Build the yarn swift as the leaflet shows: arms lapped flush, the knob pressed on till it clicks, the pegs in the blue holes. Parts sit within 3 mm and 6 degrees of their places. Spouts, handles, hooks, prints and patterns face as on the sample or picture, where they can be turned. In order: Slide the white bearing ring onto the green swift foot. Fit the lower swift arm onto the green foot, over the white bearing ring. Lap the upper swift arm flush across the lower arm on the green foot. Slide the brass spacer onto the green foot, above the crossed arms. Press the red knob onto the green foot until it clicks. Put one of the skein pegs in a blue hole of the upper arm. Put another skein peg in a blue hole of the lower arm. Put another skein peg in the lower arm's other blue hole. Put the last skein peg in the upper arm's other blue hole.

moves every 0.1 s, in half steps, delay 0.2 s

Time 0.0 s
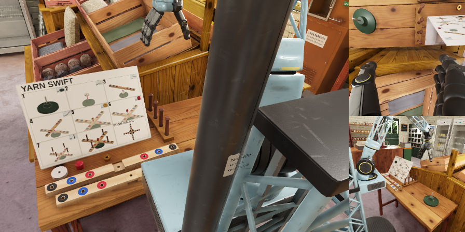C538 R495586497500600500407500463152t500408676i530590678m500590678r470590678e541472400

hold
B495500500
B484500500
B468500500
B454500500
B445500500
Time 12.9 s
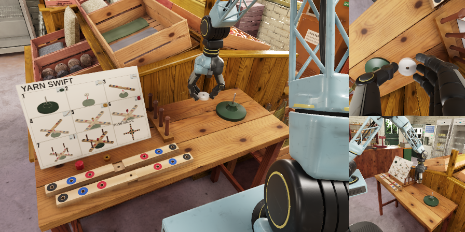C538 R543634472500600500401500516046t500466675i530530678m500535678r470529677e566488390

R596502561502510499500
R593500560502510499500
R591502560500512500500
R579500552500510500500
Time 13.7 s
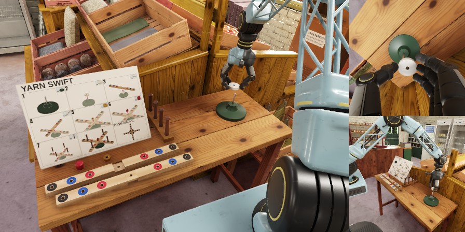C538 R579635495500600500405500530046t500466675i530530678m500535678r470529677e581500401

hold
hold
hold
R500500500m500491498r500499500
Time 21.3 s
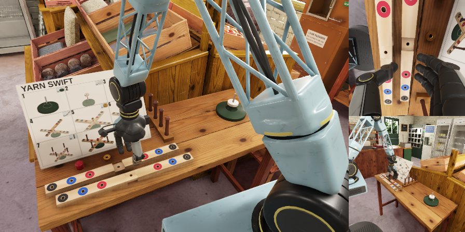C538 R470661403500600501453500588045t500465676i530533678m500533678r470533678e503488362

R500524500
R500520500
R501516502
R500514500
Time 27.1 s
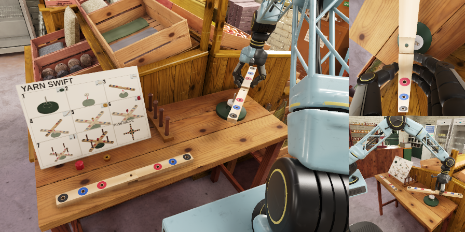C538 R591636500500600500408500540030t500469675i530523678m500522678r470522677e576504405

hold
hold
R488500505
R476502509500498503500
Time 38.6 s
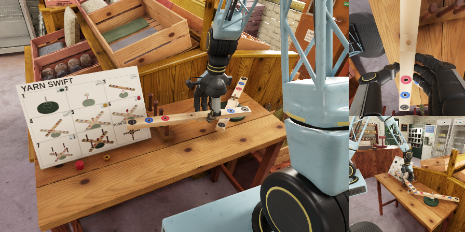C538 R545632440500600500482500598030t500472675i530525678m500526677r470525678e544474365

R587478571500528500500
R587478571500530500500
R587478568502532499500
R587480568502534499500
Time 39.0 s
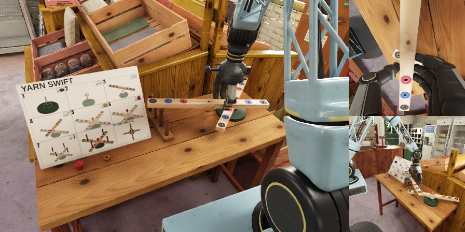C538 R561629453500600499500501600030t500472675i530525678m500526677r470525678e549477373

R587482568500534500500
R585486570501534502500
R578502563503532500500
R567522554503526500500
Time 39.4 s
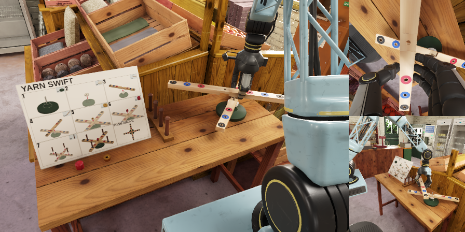C538 R579625467500600499525501597030t500472675i530525678m500526677r470525678e553482382

R546544537500518500500
R528554521500510500500
R512544508502506499500e497526528
R503528500503502500500
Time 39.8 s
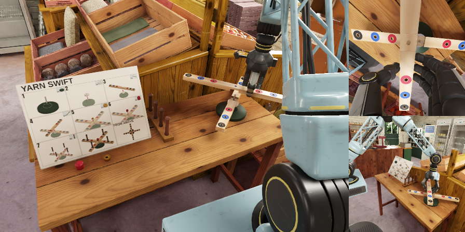C538 R590634476500600499539501592030t500472675i530526678m500526677r470525678e556491393

R499512498
hold
hold
hold
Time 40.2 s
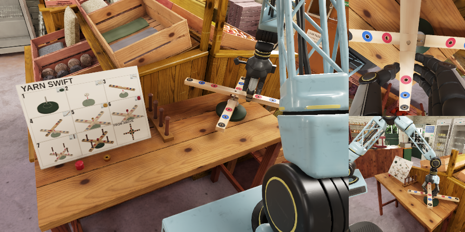C538 R590637476500600500540500592030t500472675i530526678m500526677r470525678e556493395

hold
R503500510501500502500
R508502522501502502500
R514506533503502503500
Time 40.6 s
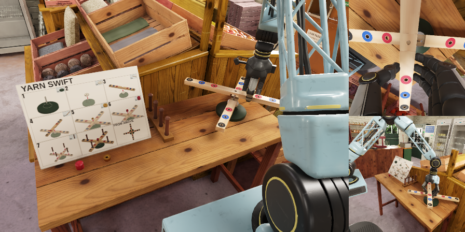C538 R590637477500600500540500592030t500472675i530526678m500526677r470525678e556493395

R516508539503502503500
R513512528503502503500
R507514515
R501516504
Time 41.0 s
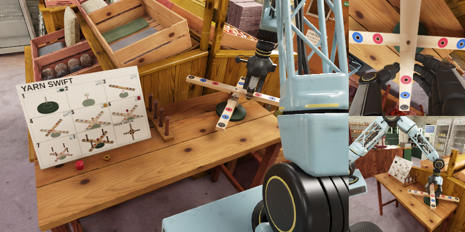C538 R593639484499600501541500591030t500472675i530526678m500526677r470525678e558497399

R498516501
R500516500
R502516499
R502520499
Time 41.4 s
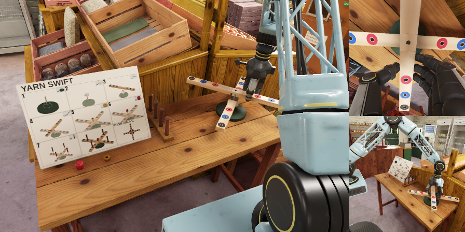C538 R593643484499600501541499591030t500472675i530526678m500526677r470525678e559499401

R500524497
R500524497
R502520499
R502514499
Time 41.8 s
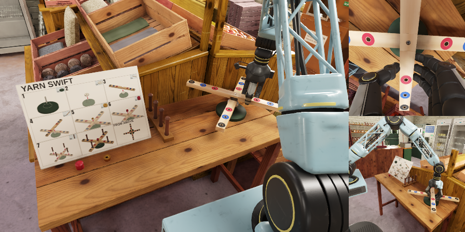C538 R593648484499600501541499591030t500472675i530526678m500526677r470525678e560501403

R502512499
R502510499
R502508499
R502504499
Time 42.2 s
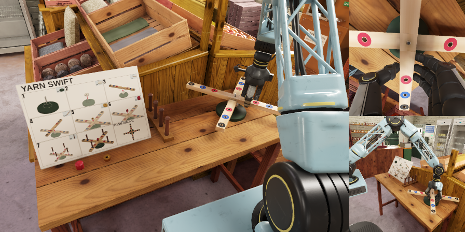C538 R593650484498600501541499591030t500472675i530526678m500526677r470525678e560503405

hold
hold
R500502500
R500506500
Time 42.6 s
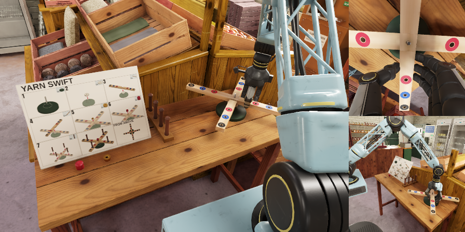C538 R593651484499600501541499591030t500472675i530526678m500526677r470525678e560503405

R500508500
R500506500500500500500t500519493i500489497m500491498r500490497
R500504500t500507498i500496499m500497499r500496499
Rt500499500i500501500m500501500r500501500
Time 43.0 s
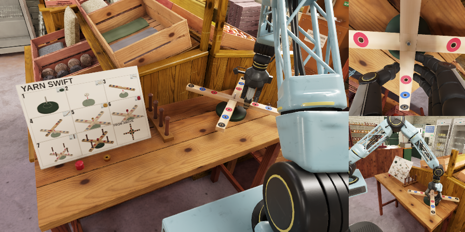C538 R593653484499600501541499591030t500472675i530526678m500526678r470526678e560504406

hold
Ri500501500m500501500r500501500
Rt500499500i500501500
Rm500501500r500501500
hold
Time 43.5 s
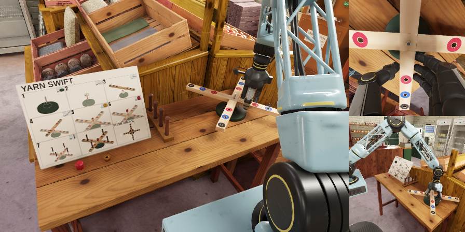C538 R593653484499600501541499591034t500470675i530528678m500528678r470528678e560504406

hold
Ri500501500
Rt500491503i500514503m500509502r500513503
Rt500471507i500545504m500529506r500545504
Rt500452504i500576491m500546503r500576491
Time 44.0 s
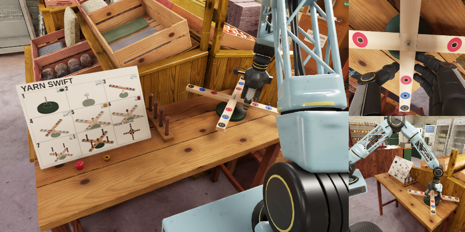C538 R593653484499600501541499591039t500468676i530531679m500530678r470531679e560504406

Rt500449498i500576477m500546498r500571482
Rt500465495m500535495r500544481
Rt500481495i500522485m500519496
Rt500490496i500510492r500513490
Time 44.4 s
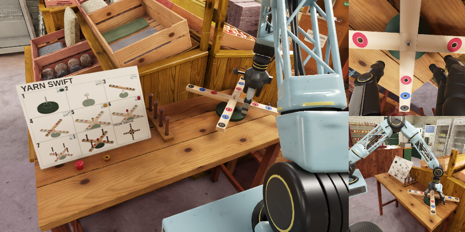C538 R593653484499600501541499591149t500414679i530618662m500587680r470613666e560504406

Rt500495498i500505496m500502499r500510492
R500496500t500499498m500499499
R500488500t500504499m500495499
R499474498t500507500m500492500
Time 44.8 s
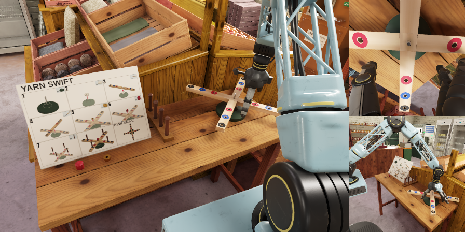C538 R593653484499600501541499591152t500409676i530625657m500590678r470624658e560504406

R494450492500502500500t500509500m500491500
R487432485500504500500t500510500m500490500
R469430466500508500500t500509499m500490499
R451442447500514500500t500507499m500490499
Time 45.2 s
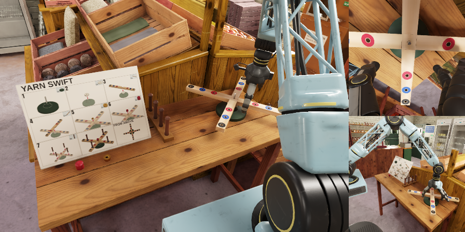C538 R592644482499600502542499591136t500419677i530625657m500578679r470623658e559498401

R434462432499518498500t500506500m500490500
R425478424497520500500t500506500m500490500
R417490424497520500500t500507500m500489501
R415490425497520500500t500508499m500489500
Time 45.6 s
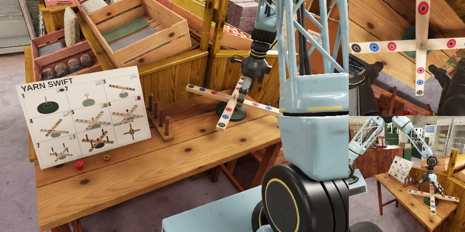C538 R579635469499600502553499585115t500427676i530625657m500565678r470623658e551487388

R410490429497522500500t500508500m500488500e447470445
R408490435498522501500t500508500m500489500e447474445
R404490439498522501500t500509500m500489495e453476446
R403490442497520500500t500509500m500489490e456480446
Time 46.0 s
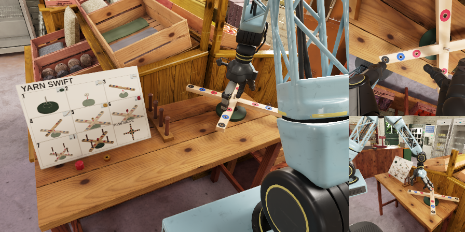C538 R561633455499600502566499575092t500436676i530625657m500551678r470623658e540480375

R402488446497520500500t500509500m500489486
R400490450497520500500t500509500m500490487
R397490453498520501500t500509498m500490492
R395490457498520501500t500510493m500496496
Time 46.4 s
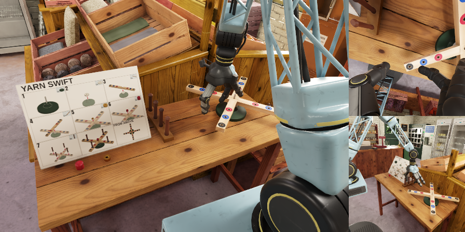C538 R541630443500600501576499564066t500446676i530625657m500536664r470623658e531476364

R395488460498522501500t500511488m500497499
R395490460498522501500t500511485m500497500
R395490460498520501500t500510488m500498500
R395490460500520500500t500509494m500499500
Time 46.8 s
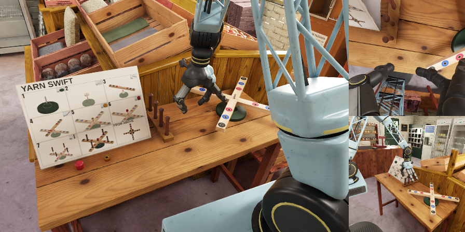C538 R519628434500600501586500552046t500460665i530625657m500530660r470623658e523475354

R395488460500520500500t500501503i500498501m500492497r500499500
R395490460498520501500t500495504i500499500m500499500r500501499
R396490461498520501500t500498499i500501499r500502498
R396490461498520501500t500502497e456508461
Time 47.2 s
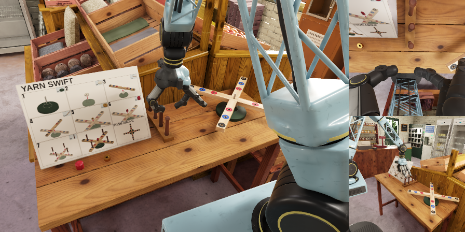C538 R494626425500600501593500536038t500464661i530623658m500526659r470621661e515475346

R395490460498520501500
R393490458498520501500t500503499m500501500
R396488461500522500500t500503499
R396490461500522500500r500505496
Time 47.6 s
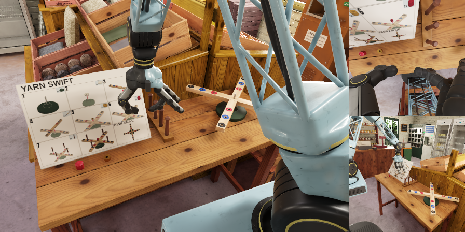C538 R474624417500600500597500524038t500466658i530625657m500528660r470621660e506477338

R397502460500520500500
R404518465498518501500r500502498
R423546472498514501500t500501500
R445570480498510501500
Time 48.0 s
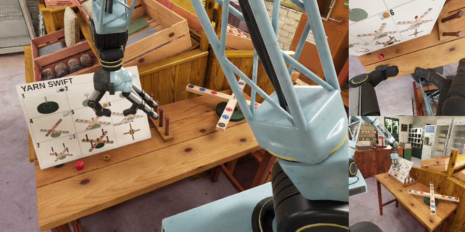C538 R453624409501600500600499509036t500468658i530625657m500528660r470625657e496481331

R470594488
R489606496501502502500
R500612500
R503606500
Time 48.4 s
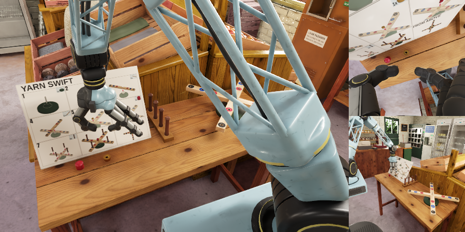C538 R445642407501600500600499504036t500469658i530625657m500528660r470624657e484491335

R503592500
R503574500
R502550499
R503530500
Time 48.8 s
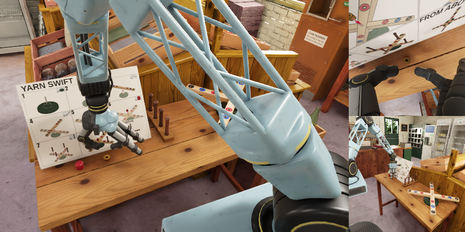C538 R445662406501600500600499504036t500469658i530625657m500528660r470624657e476501342

R503514500
hold
hold
R500498500
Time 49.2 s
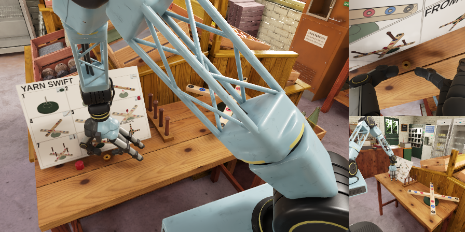C538 R445666406500600500600500504036t500469658i530625657m500528660r470624657e474503344

R500500500
R498508501
R498518501
R501528502
R501530502
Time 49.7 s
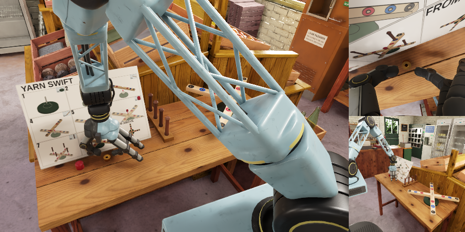C538 R445668407500600500600500504036t500469658i530625657m500528660r470624657e474505345

R501524502
R500516500
hold
hold
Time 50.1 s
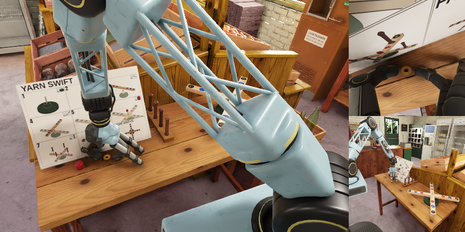C538 R445673407500600500600500504036t500469658i530625657m500528660r470624657e472508347

R500502500t500502500m500499500
Rt500505500m500495500
Rt500508500m500492500
Rt500511500m500489500
Rt500510500m500495500
Rt500497500m500499500
